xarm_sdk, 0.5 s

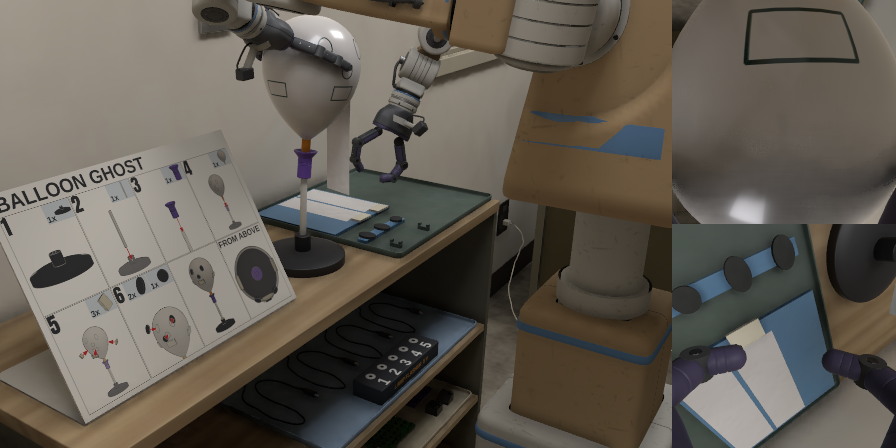R 532 -212 109, 19 44 -88, 34 81 48, 50, tips 0 -33 131, 0 33 132. L 543 -13 359, -1 -86 -52, 100 -2 0, 126, tips 0 91 135, 0 -90 136. Base. Camera -241 1013 560, 53 -77 -36, -82 -57 0
right.set_servo_cartesian([531.7, -211.7, 108.9, 151.3, 0.1, 157.4])
right.set_gripper_position(336)
right.move_thumb(0.0, -33.2, 131.5)
right.move_index(0.0, 33.2, 131.7)
left.set_servo_cartesian([543.3, -13.1, 359.4, 179.7, 58.9, 88.8])
left.set_gripper_position(850)
left.move_thumb(0.0, 91.0, 135.3)
left.move_index(0.0, -90.5, 135.8)
base.move(0.0, 0.0, 0.0)

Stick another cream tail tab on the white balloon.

right.set_servo_cartesian([531.2, -218.6, 84.7, 172.5, 23.9, 176.0])
right.move_index(0.0, 32.9, 131.6)
left.set_servo_cartesian([543.3, -13.4, 359.0, 179.7, 59.0, 88.8])
left.move_thumb(0.0, 87.4, 137.7)
left.move_index(0.0, -82.0, 140.5)
base.move(0.0, 0.1, 0.0)
